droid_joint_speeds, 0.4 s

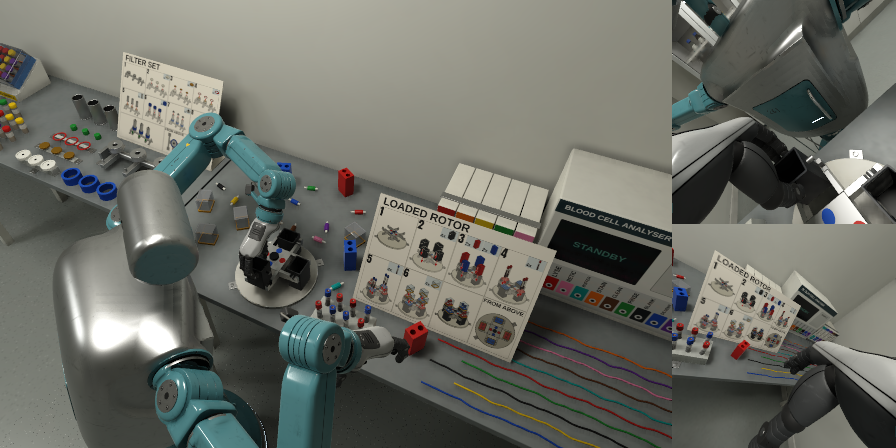R joints 143 77 -72 115 -81 108 -141, 399 -370 310, 0 0 -100, 100 0 0, 96, tips 15 -12 123, 21 106 124, 4 106 125. L joints 121 34 -92 114 140 -75 -68, 341 64 128, -1 -1 -100, 81 59 -1, 35, tips 15 -19 124, 21 -68 125, 4 -69 125. Torso joints 187. Base. Camera 175 -684 1092, 31 60 -74, 89 -46 0

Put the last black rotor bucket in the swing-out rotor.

[0.01, 0.00, 0.00, 0.00, 0.00, 0.01, 0.00, 0.00, 0.000, 0.000, 0.000, 0.000, 0.000, 0.000, 0.000, 0.000, 0.000, -0.13, 0.01, -0.16, 0.09, -0.18, 0.18, -0.07, 0.79, 0.000, 0.000, 0.000, 0.000, 0.000, 0.000, 0.000, 0.000, 0.000, -0.002, 0.000, 0.000, 0.000]
